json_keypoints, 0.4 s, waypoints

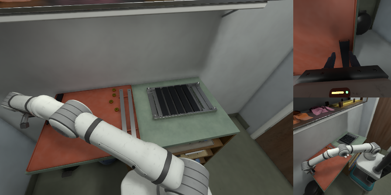R 550 622 886, 34 0 -94, 0 100 0, 42. Base. Camera 2 135 1519, 67 -13 -73, -19 -98 0
{"arm": {"points": [509.8, 622.0, 998.5, 550.3, 590.6, 885.6, 550.2, 653.1, 885.5]}, "base": [0.0, 0.0, 0.000]}

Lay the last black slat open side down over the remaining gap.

{"arm": {"points": [511.8, 632.1, 971.7, 552.4, 600.9, 858.8, 552.3, 663.4, 858.7]}, "base": [0.2, 0.0, 0.000]}
